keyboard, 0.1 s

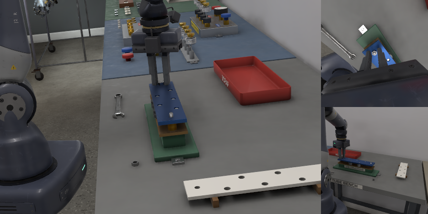R -33 367 1228, 0 100 0, 96 0 -27, 19. Base. Camera 454, -3 34 94, 100 9 0

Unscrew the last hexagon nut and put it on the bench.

-
